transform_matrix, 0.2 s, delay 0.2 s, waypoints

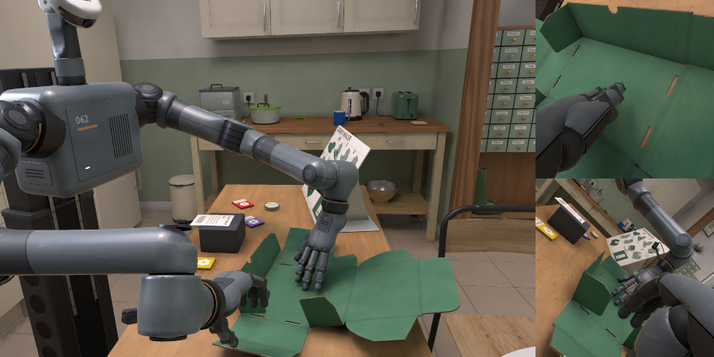R 580 -239 101, 13 38 -92, -2 93 38, 57, tips 17 10 124, 27 83 125, 6 84 125, -16 84 121. L 657 121 34, 18 35 -92, 37 84 39, 28, tips 58 -103 74, 33 -143 96, 6 -153 101, -22 -141 101. Base. Camera 829 -734 522, -34 89 -30, 94 35 -3
right matrix: -0.991 -0.024 0.133 0.580 0.028 0.926 0.377 -0.239 -0.132 0.377 -0.917 0.101; gripper: 0.057; thumb: 0.017 0.010 0.124; index: 0.027 0.083 0.125; middle: 0.006 0.084 0.125; ring: -0.016 0.084 0.121
left matrix: -0.912 0.370 0.176 0.657 0.409 0.842 0.352 0.121 -0.018 0.393 -0.919 0.034; gripper: 0.028; thumb: 0.058 -0.103 0.074; index: 0.033 -0.143 0.096; middle: 0.006 -0.153 0.101; ring: -0.022 -0.141 0.101
base: 0.000 0.000 0.000

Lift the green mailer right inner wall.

right matrix: -0.987 -0.023 0.156 0.581 0.038 0.927 0.373 -0.238 -0.153 0.374 -0.914 0.058; gripper: 0.060; thumb: 0.017 0.009 0.124; index: 0.027 0.085 0.125; middle: 0.006 0.086 0.125; ring: -0.016 0.086 0.121
left matrix: -0.923 0.339 0.184 0.659 0.386 0.817 0.428 0.128 -0.005 0.466 -0.885 0.021; gripper: 0.013; thumb: 0.059 -0.103 0.074; middle: 0.006 -0.133 0.119; ring: -0.022 -0.140 0.101
